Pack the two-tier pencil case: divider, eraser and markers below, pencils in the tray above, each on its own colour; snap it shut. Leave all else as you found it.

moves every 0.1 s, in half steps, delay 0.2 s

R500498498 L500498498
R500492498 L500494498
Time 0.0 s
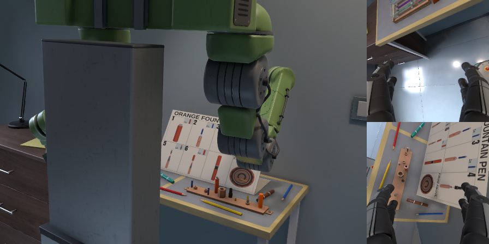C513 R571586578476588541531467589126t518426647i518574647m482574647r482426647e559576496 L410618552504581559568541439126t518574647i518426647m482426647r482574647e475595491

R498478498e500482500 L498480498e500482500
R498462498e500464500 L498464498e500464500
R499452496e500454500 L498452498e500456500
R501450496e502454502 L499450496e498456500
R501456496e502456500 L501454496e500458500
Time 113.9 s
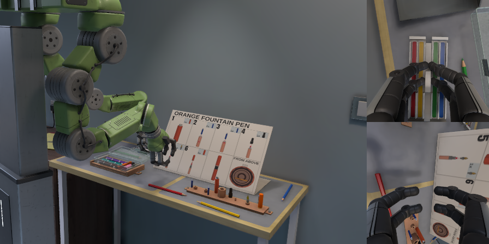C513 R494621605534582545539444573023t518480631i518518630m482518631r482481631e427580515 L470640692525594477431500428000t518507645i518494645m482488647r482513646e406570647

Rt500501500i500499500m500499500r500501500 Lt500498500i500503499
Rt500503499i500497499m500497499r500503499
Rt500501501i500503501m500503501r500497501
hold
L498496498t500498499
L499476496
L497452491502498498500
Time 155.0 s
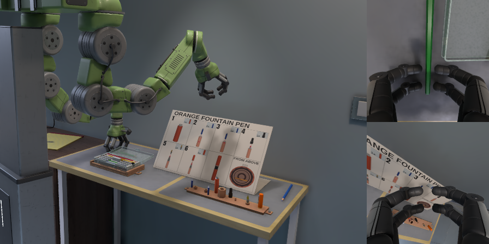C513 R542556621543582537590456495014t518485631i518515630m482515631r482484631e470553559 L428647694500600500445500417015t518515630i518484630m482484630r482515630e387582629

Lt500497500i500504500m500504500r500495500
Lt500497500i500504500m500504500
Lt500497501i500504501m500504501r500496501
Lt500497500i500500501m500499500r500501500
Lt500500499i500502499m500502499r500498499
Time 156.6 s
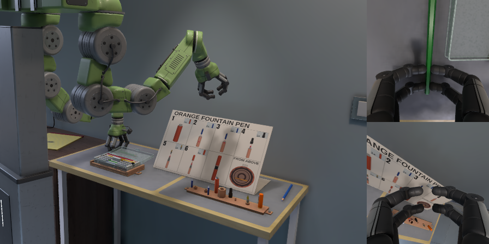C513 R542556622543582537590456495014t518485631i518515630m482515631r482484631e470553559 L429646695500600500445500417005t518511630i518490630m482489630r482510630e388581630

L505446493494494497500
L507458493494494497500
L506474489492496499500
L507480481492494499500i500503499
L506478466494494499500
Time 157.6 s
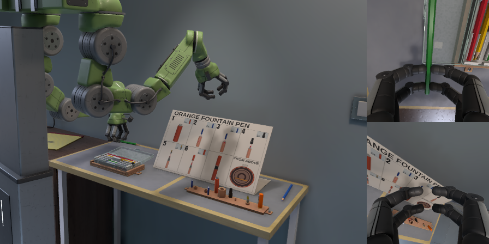C513 R542556622543582537590456495014t518485631i518515630m482515631r482484631e470553559 L430630679501600497450498413005t518511630i518490630m482489630r482510630e382579617

L480498397511502506500e440506435
L481500404509502508500e441498450
L484504410505502507500e447492467
L489508431499502504500e464492484
Re504504503 L495512455493500503500e485494495
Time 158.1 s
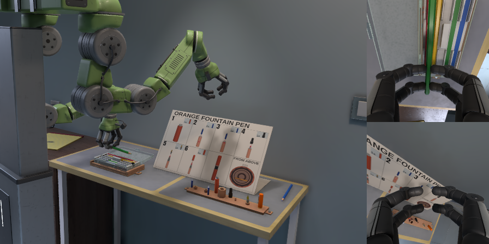C513 R542556621543582537590456495014t518485631i518515630m482515631r482484631e470553559 L425629652495600508448504414005t518511630i518490630m482489630r482510630e366580601

L500508478e498498502
L499504492e502500502
L498500498498502500500e502500500
Le502500500
hold
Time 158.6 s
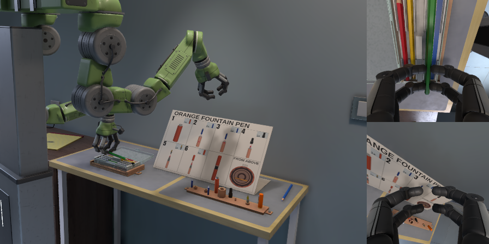C513 R542556622543582537590456495014t518485631i518515630m482515631r482484631e470554560 L425631644493600505448501415005t518511630i518490630m482489630r482510630e364579601

hold
hold
L500514502500498500500
L501528506
L501532504
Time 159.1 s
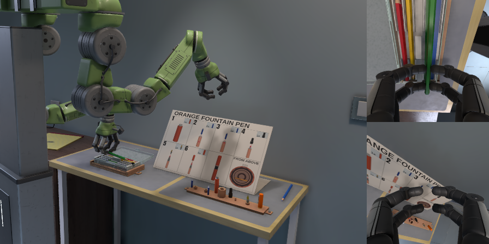C513 R542556621543582537590456495014t518485631i518515630m482515631r482484631e470554559 L425632644493600505448501415005t518511630i518490630m482489630r482510630e364579601

L500526502500500500500
L498516500
hold
hold
hold
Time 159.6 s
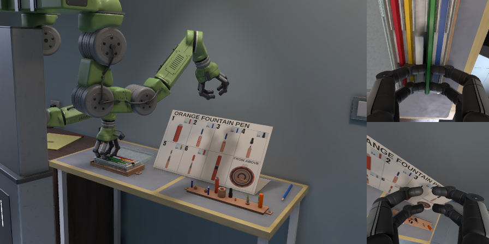C513 R542556622543582537590456495014t518485631i518515630m482515631r482484631e470554559 L425637645493600504448500414005t518511630i518490630m482489630r482510630e365581601

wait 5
Lt500499499i500501499m500502499r500498499
Lt500501500i500501500m500501500r500499500
Li500499500m500499500r500501500
Lt500502500i500498500m500498500r500502500
Lt500503500i500497500m500497500r500503500
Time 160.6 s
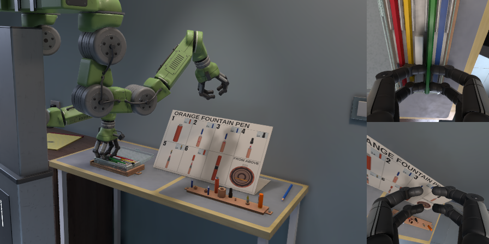C513 R542556621543582537590456495014t518485631i518515630m482515631r482484631e470554559 L425637645493600504448500414006t518512630i518490630m482489630r482511630e364581601

Lt500503500i500497500m500497500r500503500
hold
Lt500502501
hold
Lt500500501i500498501r500501500
hold
Lm500499500r500501500
hold
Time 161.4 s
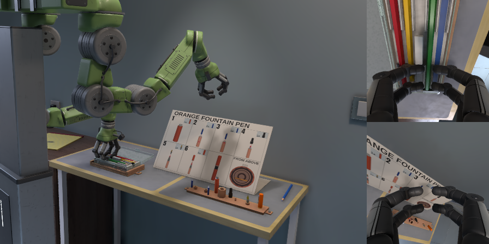C513 R542556622543582537590456495014t518485631i518515630m482515631r482484631e470554559 L425638645493600504448500414014t518516631i518485630m482485630r482515630e364581601

Rt500497500i500504501m500503500r500497500 L498488500
L499468504
Ri500503500 L503456519505496497500
L512456540511490494500
L518468564516486490500
L521486582518484487500
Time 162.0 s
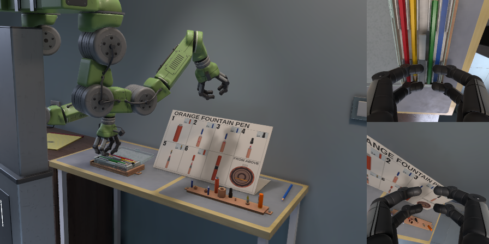C513 R542556621543582537590456495020t518482631i518518631m482518631r482482631e470554559 L425631648495600507450503413014t518515631i518485630m482484630r482515630e366579602

L515496592521482485500
L503494594523480484500
L490492587521480481500
L478490571517482483500
L475490551512486486500
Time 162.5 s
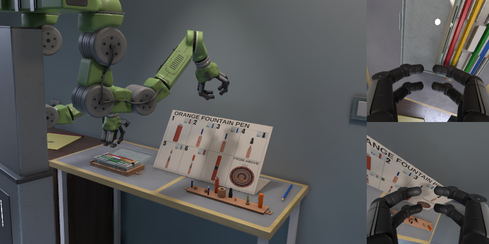C513 R542556622543582537590456495021t518482631i518519630m482518631r482482631e470554559 L429627672504597523467524409014t518515631i518485630m482484630r482515630e371582604

L481492531508492491500
L484494522507494495500
L482494525507492493500
L470492536508488491500
L455488549510484487500
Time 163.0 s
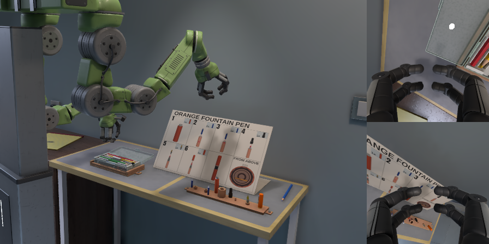C513 R542556621543582537590456495021t518482631i518519630m482518631r482482631e470554559 L424625683511594533479534408014t518515631i518485630m482484630r482515630e371583603

L444486558514480486500
L433488562517476485500
L429488559516474486500
L430492553516474488500
L443492541514478490500
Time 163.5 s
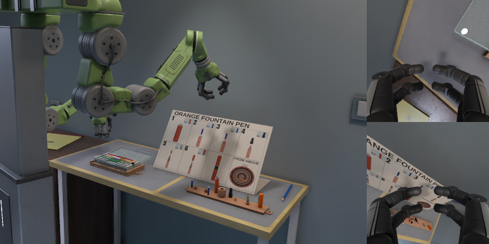C513 R542556622543582537590456495021t518482631i518519630m482518631r482482631e470554559 L410622698516588545500545411014t518515631i518485630m482484630r482515630e371584601

L459494530511484494500
L475496516507490497500
L489498506
hold
Le498508498
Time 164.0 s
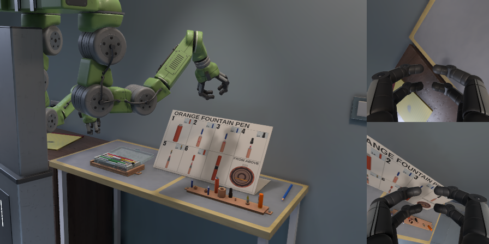C513 R542556622543582537590456495021t518482631i518519630m482518631r482482631e470554559 L399621707514583555516552416014t518515631i518485630m482484630r482515630e372585600

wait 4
R498498498
hold
hold
R498498500 B501499500
B504493500
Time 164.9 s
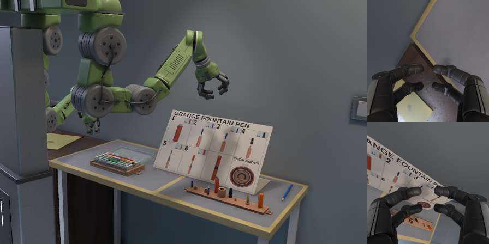C513 R542556622543582537590456495021t518482631i518519630m482518631r482482631e470554559 L399621707514583555516553417014t518515631i518485630m482484630r482515630e372585600

B510482500
L503498496 B517469500
L509496493502500500500 B523458500
B527450500
L511498496 B529447499
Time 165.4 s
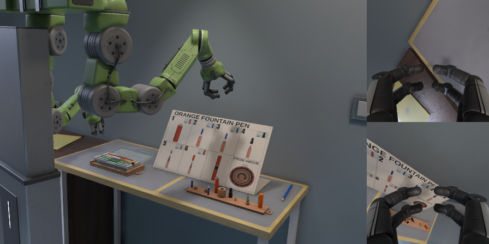C513 R553555619543582537589455495021t518482631i518519630m482518631r482482631e483554556 L410621704514582555517553417014t518515631i518485630m482484630r482515630e385585596

B528448499
B525454500
B521462500
R484492501 B515473500
B507486500
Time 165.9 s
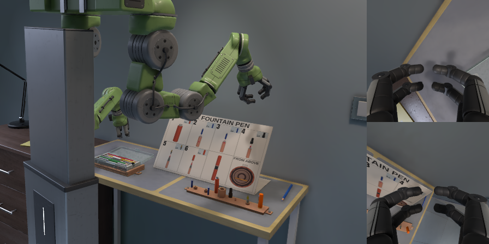C513 R585557609542583537590456495021t518482631i518519630m482518631r482482631e511553548 L442621695514582555516553417014t518515631i518485630m482484630r482515630e413585588

hold
hold
hold
hold
hold
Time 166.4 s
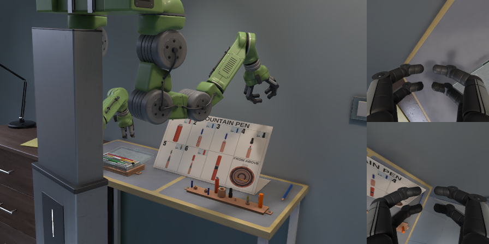C513 R586556609543582537589456495021t518482631i518519630m482518631r482482631e515553547 L443621695514582555517553417014t518515631i518485630m482484630r482515630e417585586

hold
hold
hold
hold
R496500497
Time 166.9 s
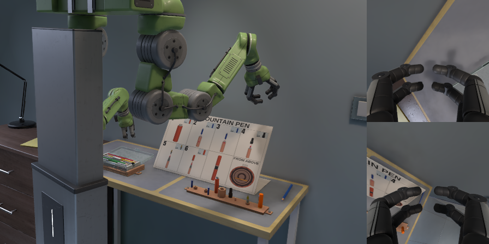C513 R588556608543582537590456495021t518482631i518519630m482518631r482482631e515554547 L445621694514582555516553417014t518515631i518485630m482484630r482515630e417585587

R504518488500506500500
R512538476498512500500
R518562462496516501500
R524576451497520504500
R527586446499520508500
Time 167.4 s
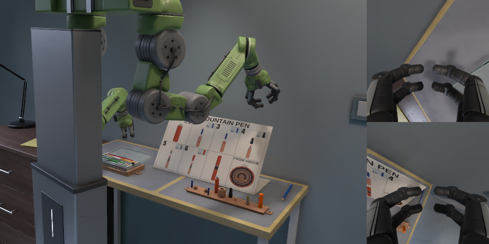C513 R590564604545583533589456489021t518482631i518519630m482518631r482482631e514558544 L444621695514582555516553417014t518515631i518485630m482484630r482515630e417585587

R527588446500518512500
R531588448503514521500
R532590451503510529500
R532590453503508531500
R530592454501510531500
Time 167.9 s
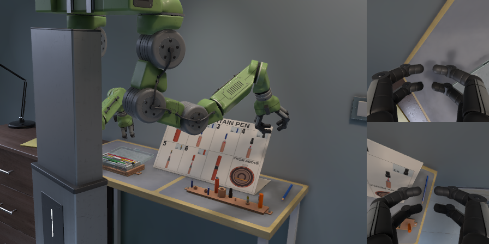C513 R598588590535590527592471475021t518482631i518519630m482518631r482482631e515563539 L444621694514582555516553417014t518515631i518485630m482484630r482515630e417585587

R527594458495512530500
R522596463491514529500e546506506 Le500498500
R515598470486516524500
R512600476480516521500
R509596481479516517500
